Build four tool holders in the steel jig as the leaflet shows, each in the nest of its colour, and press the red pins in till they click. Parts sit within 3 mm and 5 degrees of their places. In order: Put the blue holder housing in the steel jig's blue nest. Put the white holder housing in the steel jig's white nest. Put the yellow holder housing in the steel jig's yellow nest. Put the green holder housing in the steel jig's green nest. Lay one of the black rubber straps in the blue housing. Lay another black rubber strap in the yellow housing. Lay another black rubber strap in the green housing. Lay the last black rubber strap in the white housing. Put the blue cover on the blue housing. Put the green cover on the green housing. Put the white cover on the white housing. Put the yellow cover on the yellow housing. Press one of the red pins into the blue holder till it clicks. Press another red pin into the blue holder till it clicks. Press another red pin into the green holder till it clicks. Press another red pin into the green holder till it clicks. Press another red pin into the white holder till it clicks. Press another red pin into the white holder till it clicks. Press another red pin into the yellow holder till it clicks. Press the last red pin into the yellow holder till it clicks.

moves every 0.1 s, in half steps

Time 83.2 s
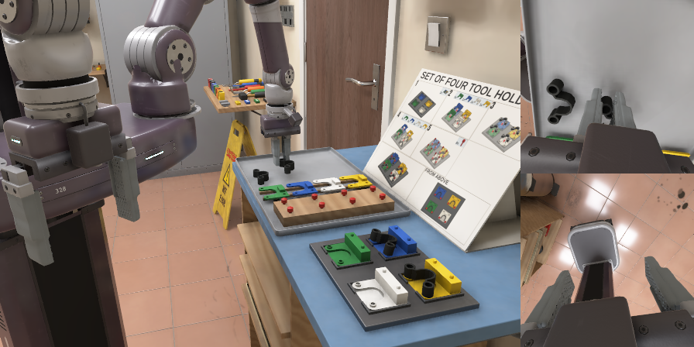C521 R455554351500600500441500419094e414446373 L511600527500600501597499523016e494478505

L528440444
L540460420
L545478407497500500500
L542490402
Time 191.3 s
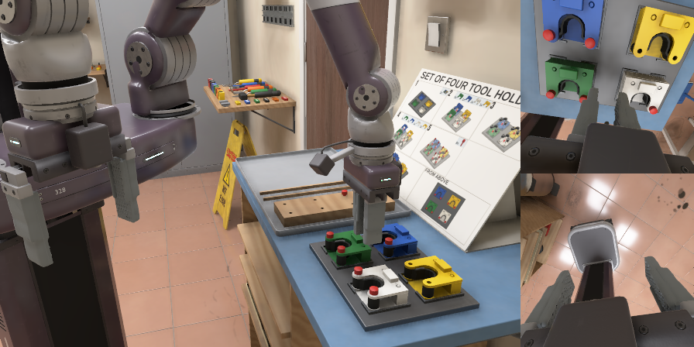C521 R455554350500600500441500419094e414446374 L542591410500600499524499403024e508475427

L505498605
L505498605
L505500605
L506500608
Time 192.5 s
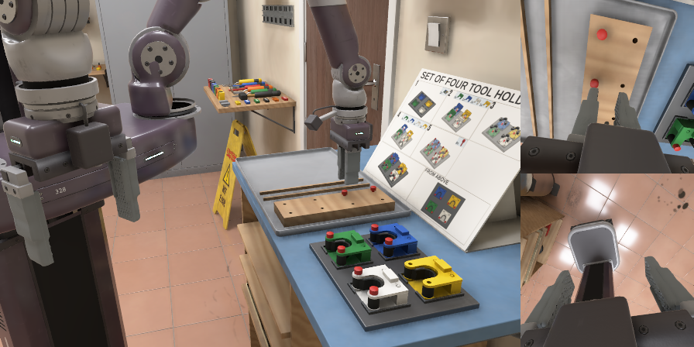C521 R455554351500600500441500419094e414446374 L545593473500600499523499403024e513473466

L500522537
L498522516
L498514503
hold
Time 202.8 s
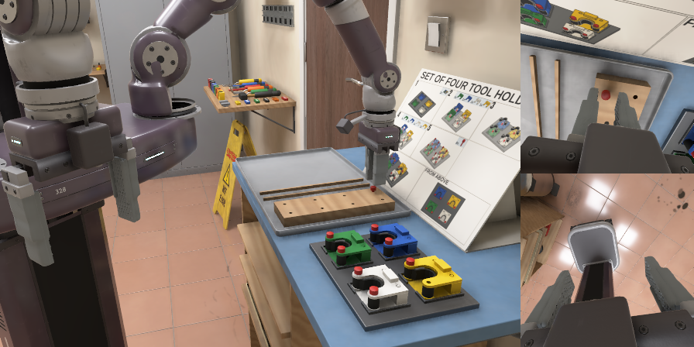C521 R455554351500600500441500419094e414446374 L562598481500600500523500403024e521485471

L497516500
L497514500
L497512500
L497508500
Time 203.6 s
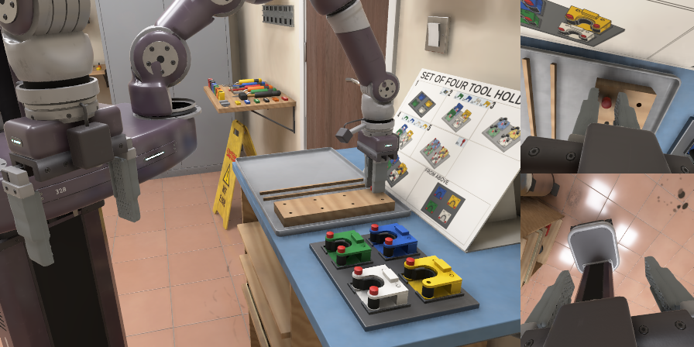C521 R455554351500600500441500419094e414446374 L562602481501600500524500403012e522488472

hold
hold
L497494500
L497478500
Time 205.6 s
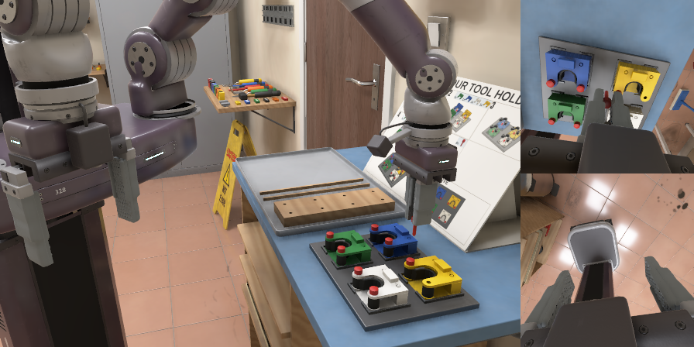C521 R455554350500600500441500419094e414446374 L562585407500600501524501403011e515481430

L496508396
L496516413497500498500
L496522438
L497524466
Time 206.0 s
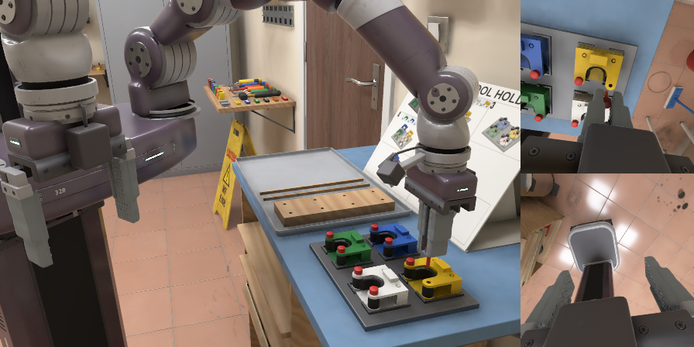C521 R455554350500600500441500419094e414446374 L562589391500600500524500403011e515488420

L499524487
L500518497
L499510502
hold
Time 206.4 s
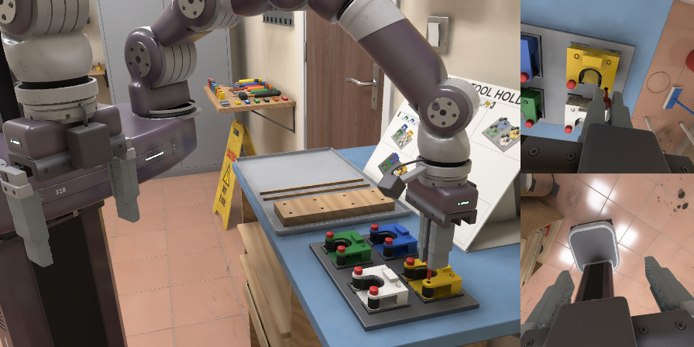C521 R455554350500600500441500419094e413446374 L562592390501600500524500403011e516491419

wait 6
L499498502
hold
hold
L499500502
L500500503
L500504503
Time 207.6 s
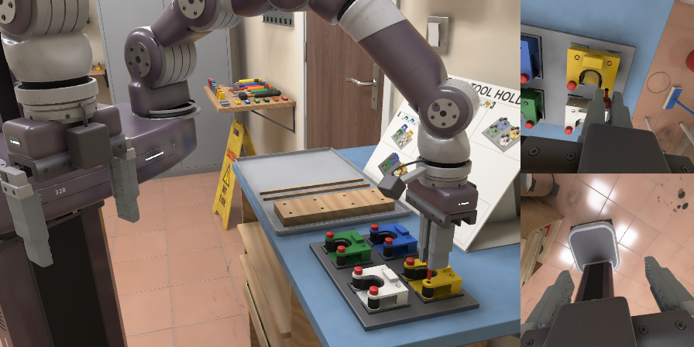C521 R455554350500600500441500419094e414446374 L563593391501600500524500403011e516492419

L499506502
L497510500
L497510500
L497510500
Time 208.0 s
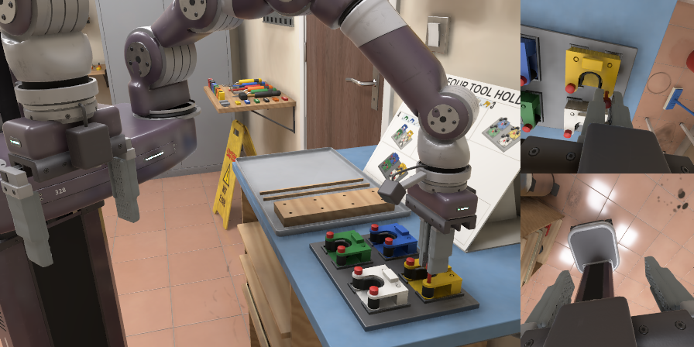C521 R455554350500600500441500419094e414446374 L563595391501600500524500403011e516493419

L499510502
L499510502
L499510502
L499514502
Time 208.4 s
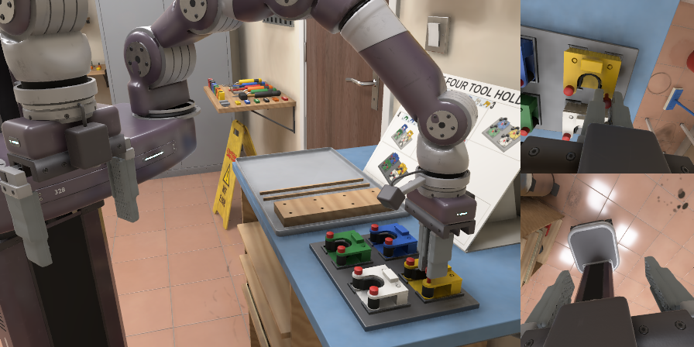C521 R455554350500600500441500419094e414446374 L563597391501600500524499403011e517495418

L500514500
L499512502
L499516502
L499518502
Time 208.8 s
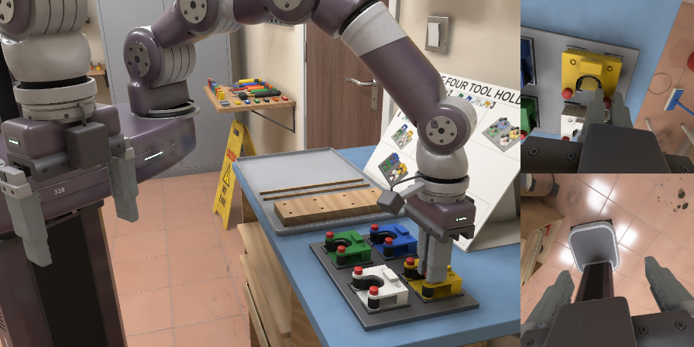C521 R455554350500600500441500419094e414446374 L563598391501600500524500403011e517496418

L499520502
hold
hold
L499506502
hold
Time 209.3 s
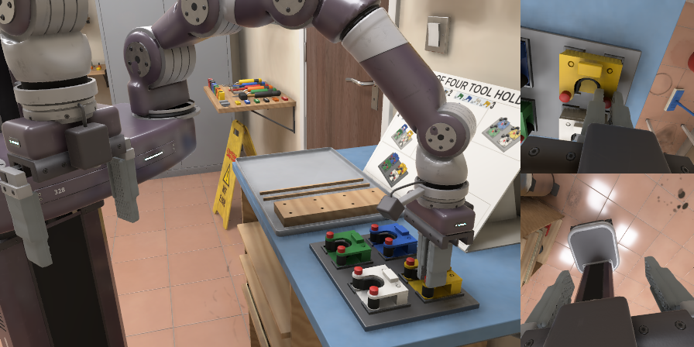C521 R455554350500600500441500419094e414446374 L563600391501600500524500403011e517497418

hold
L499502502
L499498502500500500513
hold
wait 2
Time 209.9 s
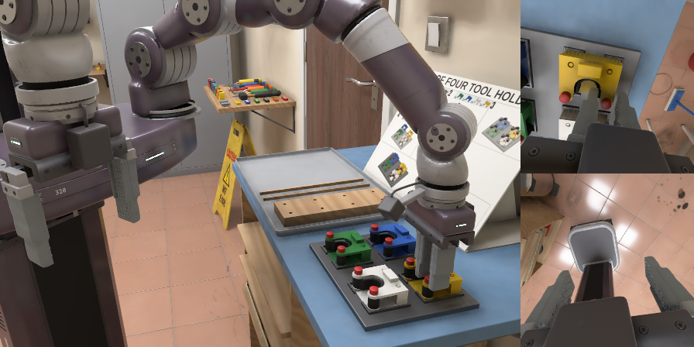C521 R455554350500600500441500419094e414446374 L563600391500600500524500403024e517497418

L497492500
L497476500
L498456503
L495436511
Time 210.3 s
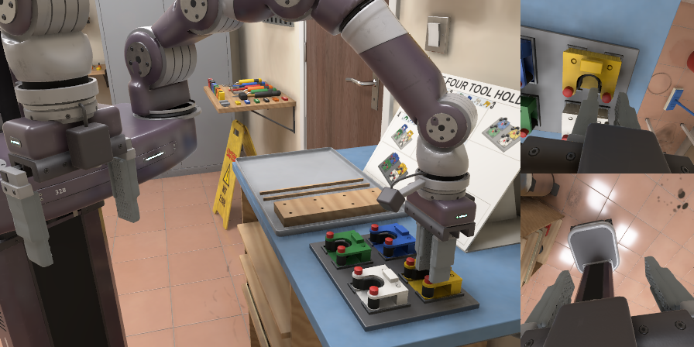C521 R455554350500600500441500419094e413446374 L563597391501600500524500403024e516494419

L490422525500500500540
L482424552502500501540
L476436574502500501540
L470460589500500503533
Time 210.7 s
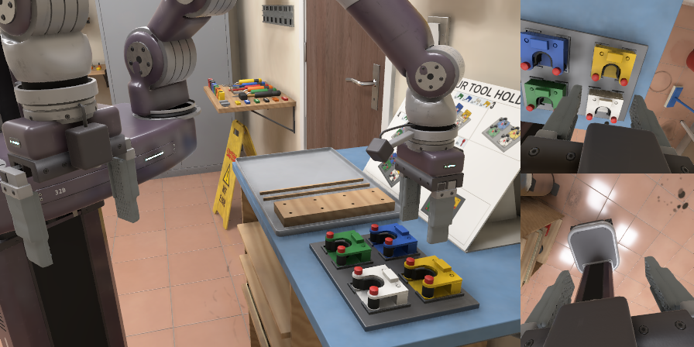C521 R455554350500600500441500419094e414446374 L559581400501600500524499403070e512479426

L466478599
L466492601
L465498603
L465498603
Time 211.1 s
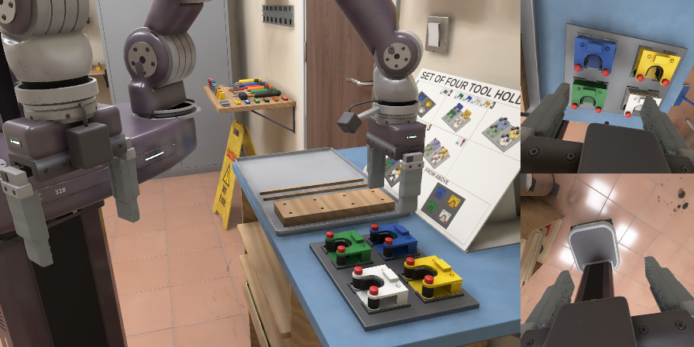C521 R455554350500600500441500419094e414446374 L552579421500600499524499403094e508470437

L465498603503500500500
L465500603
L466500601
L467498597
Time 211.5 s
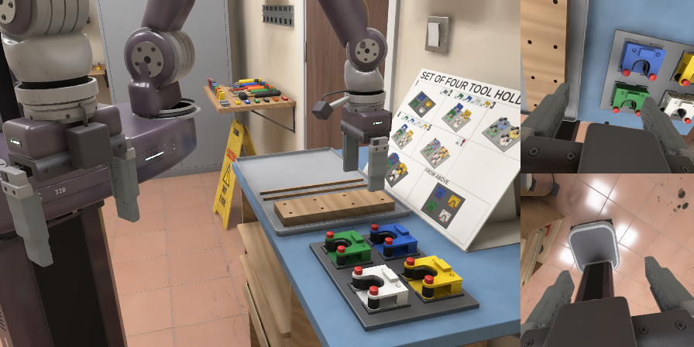C521 R455554350500600500441500419094e414446374 L545579442501600499524499403094e504464449

L469498591503500500500
L474498573
L481500553
L489500529
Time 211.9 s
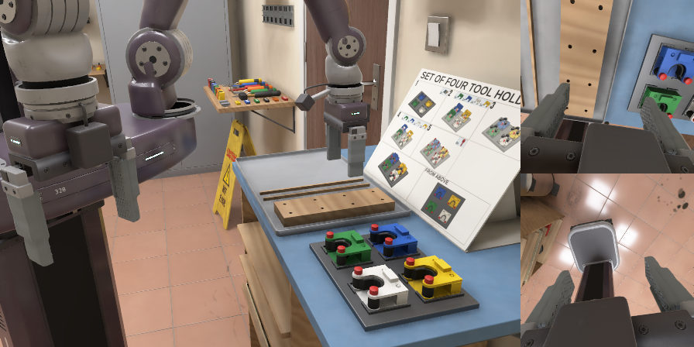C521 R455554351500600500441500419094e414446374 L540578457501600499524499403094e502462457

hold
hold
hold
hold
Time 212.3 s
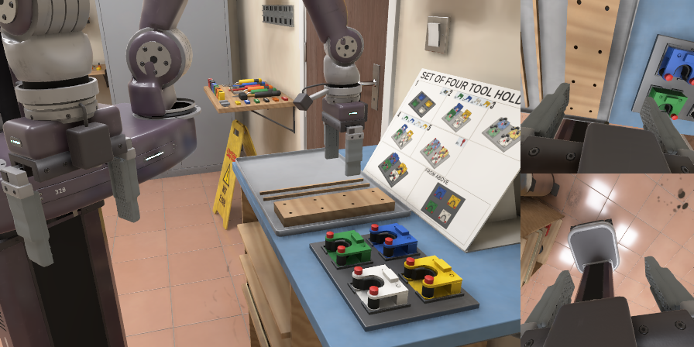C521 R455554350500600500441500419094e414446374 L539579458501600500524500403094e501462458

hold
hold
hold
hold
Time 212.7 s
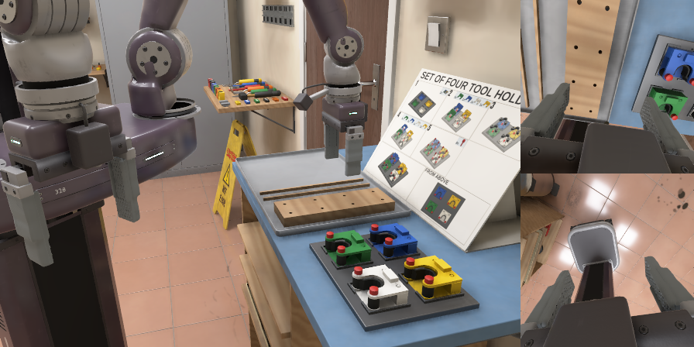C521 R455554351500600500441500419094e414446374 L539579458501600500524500403094e501462458

hold
hold
hold
hold
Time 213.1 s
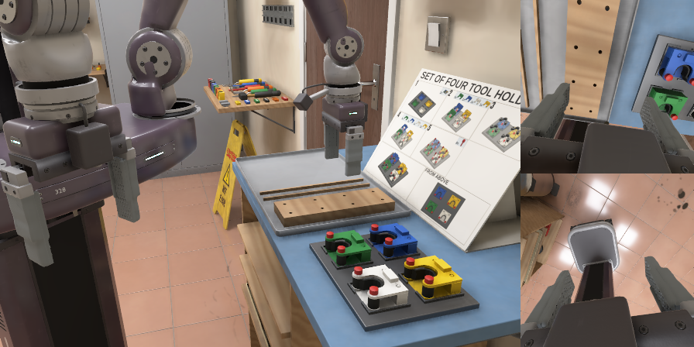C521 R455554351500600500441500419094e414446374 L539579458501600500524500403094e502462458

done
